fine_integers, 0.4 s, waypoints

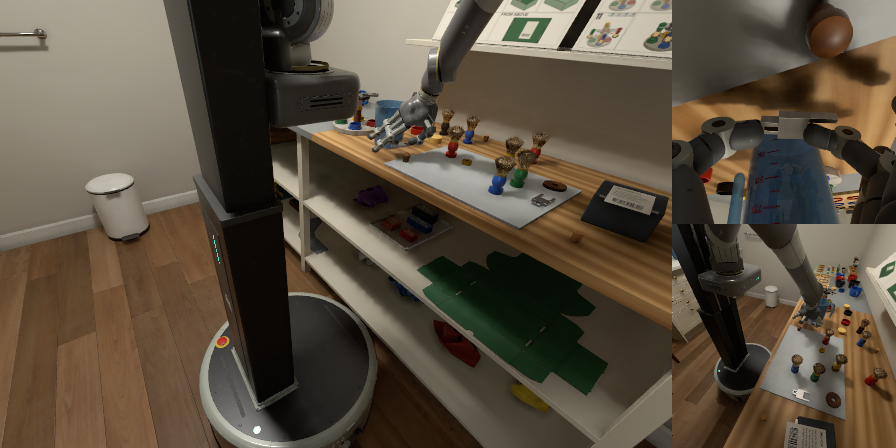R 510 118 889, 8 43 -90, -94 33 8, 35, tips 0 -30 158, 30 106 170, 0 28 160, -30 106 171. Base. Camera -251 -608 1226, 47 69 -55, 84 -55 3
50962,11801,88919,-15910,22884,4543,3470,0,-3032,15798,3034,10599,16983,0,2768,16005,-3034,10613,17144,0,0,0

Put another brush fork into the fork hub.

50600,2042,91500,-15897,22870,4610,1968,0,-2683,15648,3034,9985,17389,0,2117,15809,-3034,11102,16822,5,0,-6
